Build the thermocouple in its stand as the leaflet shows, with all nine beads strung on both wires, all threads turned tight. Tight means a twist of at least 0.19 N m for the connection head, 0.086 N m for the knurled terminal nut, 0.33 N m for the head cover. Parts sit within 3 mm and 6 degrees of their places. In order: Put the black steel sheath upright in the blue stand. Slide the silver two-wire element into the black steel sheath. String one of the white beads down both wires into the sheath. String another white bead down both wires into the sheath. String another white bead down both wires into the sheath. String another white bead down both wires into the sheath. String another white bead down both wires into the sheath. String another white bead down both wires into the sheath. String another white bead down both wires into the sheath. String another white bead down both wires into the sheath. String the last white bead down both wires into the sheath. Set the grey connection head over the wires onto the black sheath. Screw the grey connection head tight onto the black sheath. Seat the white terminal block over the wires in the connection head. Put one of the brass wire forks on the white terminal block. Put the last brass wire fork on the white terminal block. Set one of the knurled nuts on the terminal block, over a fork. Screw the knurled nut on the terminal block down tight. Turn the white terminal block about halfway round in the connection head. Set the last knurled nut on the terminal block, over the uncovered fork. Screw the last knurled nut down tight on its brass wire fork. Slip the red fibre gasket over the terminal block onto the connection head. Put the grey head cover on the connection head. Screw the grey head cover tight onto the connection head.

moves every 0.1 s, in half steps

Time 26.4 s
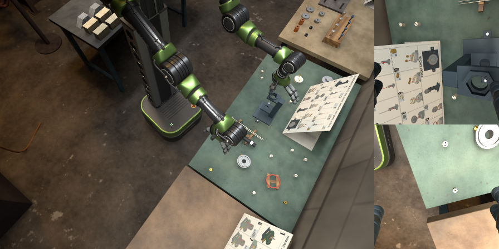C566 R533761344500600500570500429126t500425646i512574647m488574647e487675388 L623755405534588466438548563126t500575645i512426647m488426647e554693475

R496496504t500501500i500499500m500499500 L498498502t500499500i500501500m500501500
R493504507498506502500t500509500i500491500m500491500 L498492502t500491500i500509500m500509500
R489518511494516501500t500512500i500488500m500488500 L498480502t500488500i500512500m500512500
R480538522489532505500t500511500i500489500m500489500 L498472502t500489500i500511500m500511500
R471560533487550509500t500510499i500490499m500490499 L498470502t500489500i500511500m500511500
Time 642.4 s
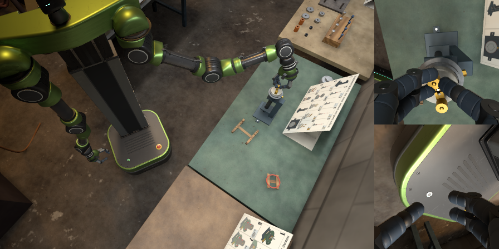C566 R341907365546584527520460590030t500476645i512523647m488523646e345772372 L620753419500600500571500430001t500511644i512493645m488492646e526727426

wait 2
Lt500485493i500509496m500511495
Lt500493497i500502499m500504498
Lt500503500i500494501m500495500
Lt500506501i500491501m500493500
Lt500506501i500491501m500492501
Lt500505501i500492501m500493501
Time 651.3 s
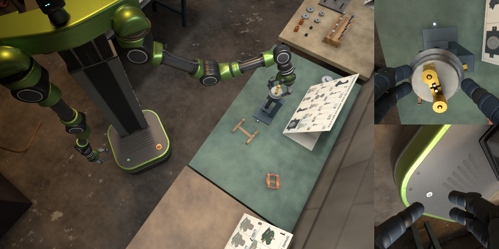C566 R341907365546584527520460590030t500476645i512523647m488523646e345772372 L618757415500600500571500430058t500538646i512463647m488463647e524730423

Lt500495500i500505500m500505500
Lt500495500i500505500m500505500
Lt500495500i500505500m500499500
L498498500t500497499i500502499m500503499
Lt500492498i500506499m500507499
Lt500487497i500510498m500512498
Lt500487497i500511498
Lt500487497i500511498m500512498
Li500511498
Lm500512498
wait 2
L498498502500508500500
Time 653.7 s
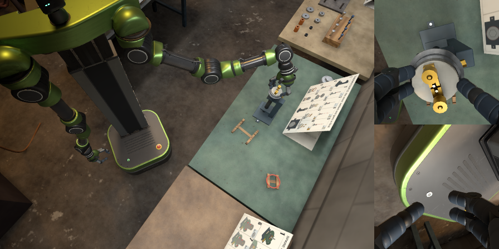C566 R341907365546584527520460590030t500476645i512523647m488523646e345772372 L618758415500600500559500419050t500533645i512467646m488466647e526728424

L496498500500508500500
hold
hold
hold
hold
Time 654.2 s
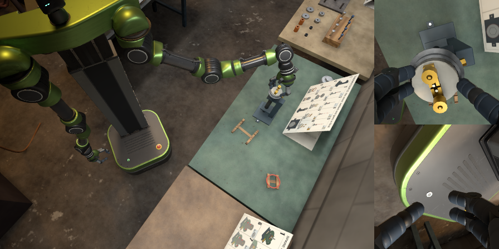C566 R341907365546584527520460590030t500476645i512523647m488523646e345772372 L618758415500600500556500417050t500533645i512467646m488466647e526727425

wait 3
L498496502500492500500
L498496502500486500500
L498496500500480500500
L498496500500480500500
hold
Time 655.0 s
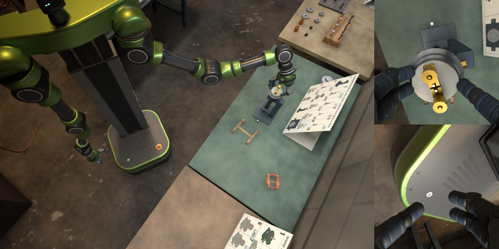C566 R341907365546584527520460590030t500476645i512523647m488523646e345772372 L618758415500600500563500422050t500533645i512467646m488466647e525729424

L498496500500492498500
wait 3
L496498502t500491498i500509498m500509498
Lt500497500i500503500m500503500
Lt500501500i500499500m500499500
Lt500502500i500497500m500498500
Lt500503500i500496500m500497500
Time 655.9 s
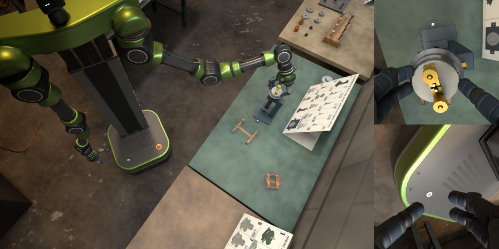C566 R341907365546584527520460590030t500476645i512523647m488523646e345772372 L618757415500600500566500425053t500535645i512465647m488464647e525729424

Lt500504500i500496500m500496500
Lt500507500i500495500m500495500
Lt500505500i500496500
hold
hold
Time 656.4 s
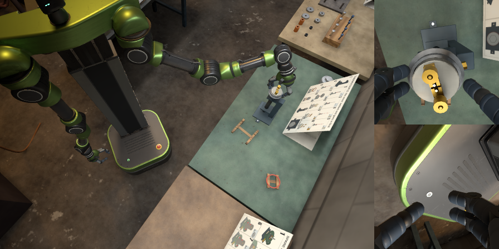C566 R341907365546584527520460590030t500476645i512523647m488523646e345772372 L618758415500600500566500425065t500541645i512460647m488459647e525730424

hold
L498496500
L498494500t500504500i500496500m500496500
L498482500t500513500i500487500m500488500
L498464502t500514500i500486500m500486500
L498440502
L498424502
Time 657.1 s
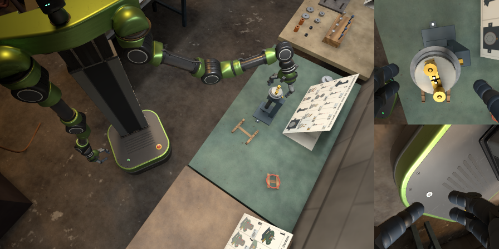C566 R341907365546584527520460590030t500476645i512523647m488523646e345772372 L619751415501600500566500425092t500555645i512446647m488446647e526728424

L496428502
L496442502
L496464502
hold
hold
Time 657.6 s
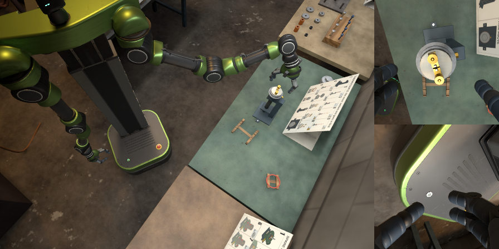C566 R341907365546584527520460590030t500476645i512523647m488523646e345772372 L618743415500600500566500425093t500556645i512445647m488445647e528724424

hold
hold
hold
B502507492
B507519479
B512532466
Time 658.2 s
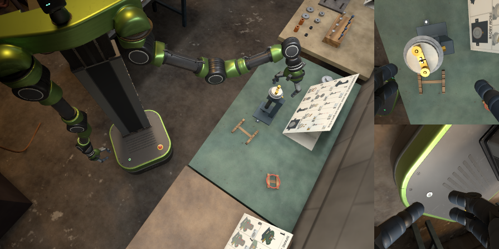C566 R344908367548584525524460589030t500476645i512523647m488523646e348772374 L622741406501600500563499423093t500556645i512445647m488445647e532723420

L510508499500500502500 B515542457
B518548450
B518549449
B517545452
B514537460
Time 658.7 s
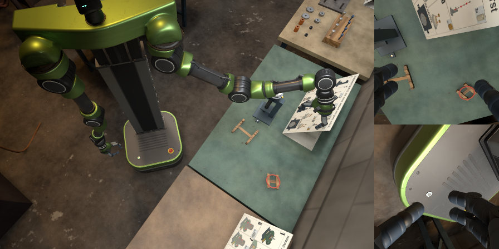C566 R364907377551585516540461583030t500476645i512523647m488523646e368772383 L646743364500600500548500412094t500556645i512445647m488445647e558723395

B510526472
B504513486
hold
hold
hold
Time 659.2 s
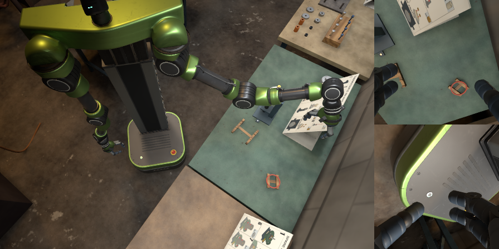C566 R367907379552584514543460581030t500476645i512523647m488523646e373772385 L648742355500600500545500411094t500556645i512445647m488445647e564724387

hold
hold
hold
hold
hold
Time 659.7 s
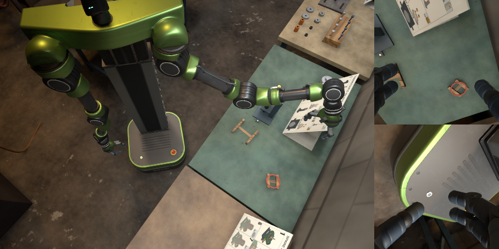C566 R368907378552584514543460581030t500476645i512523647m488523646e374772385 L649743355500600500545500411094t500556645i512445647m488445647e564723387

hold
hold
hold
L492506495503508488500
L485516487508520475500
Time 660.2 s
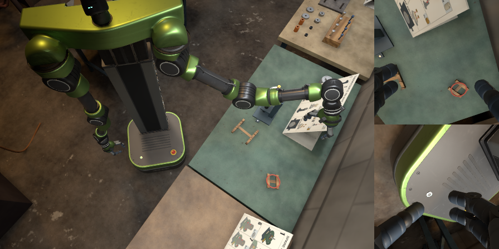C566 R368907379552584514543460581030t500476645i512523647m488523646e374772385 L648743354503600501543499410094t500556645i512445647m488445647e564724387

L474532473516538455500
L467544463526554440500
L464554456537570429500
L462558456545578426500
L462558458551582427500
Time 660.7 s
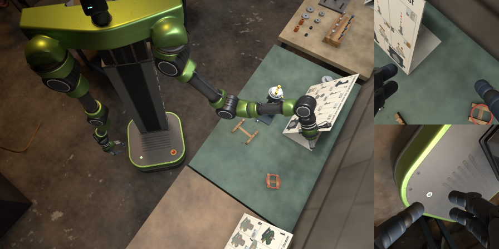C566 R368907378552584514543460581030t500476645i512523647m488523646e374772385 L644752347544589510507508401094t500556645i512445647m488445647e547744383

L464556460557584429500
L466554460563586432500
L467552463567588434500
L469552463568588438500
L471550467572588441500
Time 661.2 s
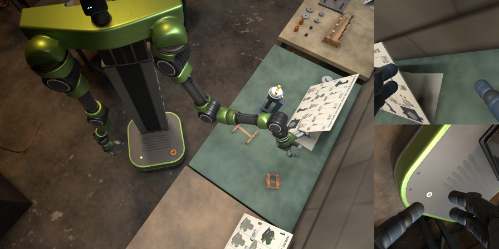C566 R368907379552584514543460581030t500476645i512523647m488523646e374772385 L638764338587550498463561430094t500556645i512445647m488445647e526759385

L473550467574588443500
L475548469576588445500
L475548469577588449500
L477546470577588451500
L477544470579588453500
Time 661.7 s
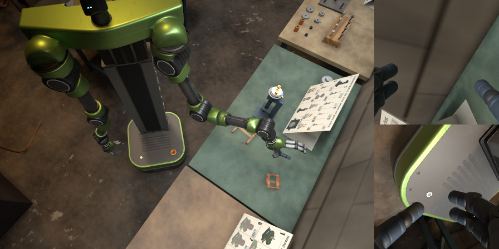C566 R368907379552584514543460581030t500476645i512523647m488523646e374772385 L633774331588526460471596499094t500556645i512445647m488445647e515765389

L477544472581588456500
L479542472582590458500
L481542470582590460500
L481540470584590462500
L481540470584588464500
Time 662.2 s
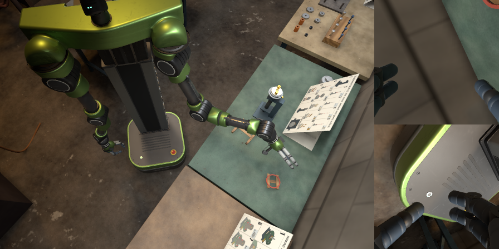C566 R368907379552584514543460581030t500476645i512523647m488523646e374772385 L629783323560537429519579558094t500556645i512445647m488445647e515765389

L481538468586588466500
L481540466585590468500
L481538464585590470500
L481540464585590472500
L480540462587590476500
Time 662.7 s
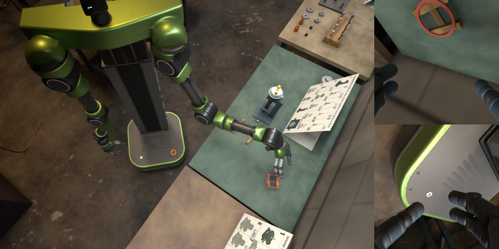C566 R368907379552584514543460581030t500476645i512523647m488523646e374772385 L624793316525572435574529561094t500556645i512445647m488445647e522761383

L478540460587590478500
L476542457586590482500
L476546455586590486500
L476548457583586494500
L478548460576576501500
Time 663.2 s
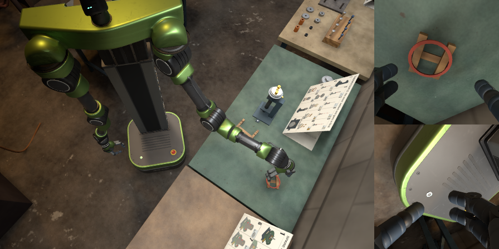C566 R368907379552584514543460581030t500476645i512523647m488523646e374772385 L620802308506597475599498515094t500556645i512445647m488445647e529753371

L485542472556554503500
L489532485534532505500
L492522495
L496510500
L498504502502502500500
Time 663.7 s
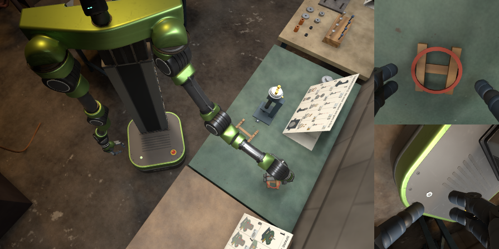C566 R368907378552584514543460581030t500476645i512523647m488523646e374772385 L618810305500600500599500490094t500556645i512445647m488445647e534745362

L498500500
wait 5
L500496502
hold
hold
L500508500
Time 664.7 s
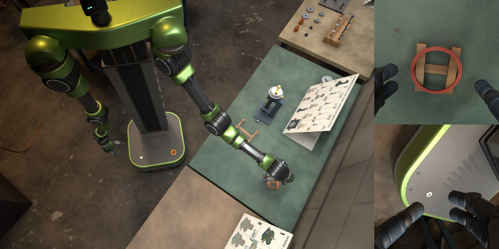C566 R368907379552584514543460581030t500476645i512523647m488523646e374772385 L618810305500600500599500489094t500556645i512445647m488445647e534745362

L500518500498498498500
L500528500
L500534502
L500534502
L498528502
